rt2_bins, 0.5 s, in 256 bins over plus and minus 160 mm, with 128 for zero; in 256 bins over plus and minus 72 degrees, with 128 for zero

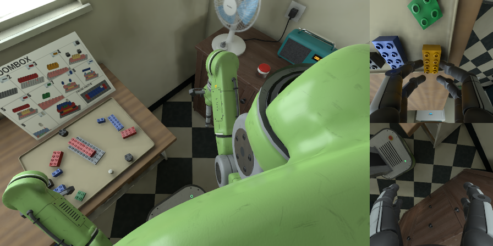R 359 -331 917, 3 1 -100, 89 -45 2, 126, tips 18 -74 147, 18 74 147, -18 74 147, -18 -74 147. L 336 374 834, -4 38 -92, -100 -9 1, 28, tips 18 22 147, 18 -23 147, -18 -19 147, -18 20 147. Base. Camera 85 -35 1538, 39 -25 -89, -54 -84 0

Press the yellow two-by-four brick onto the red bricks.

0 128 128 128 128 128 128 0 128 128 128 128 128 128 128 128 128 128 128 128 128 128 128 128 128 128 192 128 131 129 128 126 128 128 134 128 128 122 128 128 128 128
